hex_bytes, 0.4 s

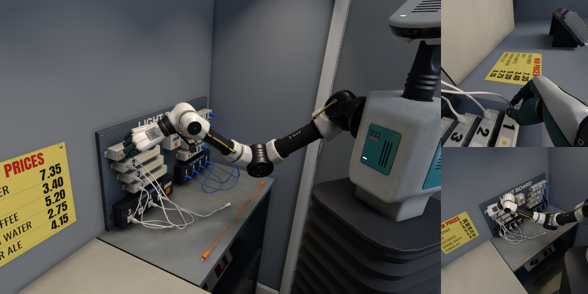R -270 393 852, -70 65 30, -44 -6 -90, 0, tips 17 37 125, 17 54 126, 7 44 70, -10 40 62, -21 39 56. Base. Camera 701, 2 38 93, 100 -6 0

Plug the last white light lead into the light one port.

8308037DB800800800D9D7F373781A7DB8F78147F37FF8348028018247FA80081D8037FB7FE
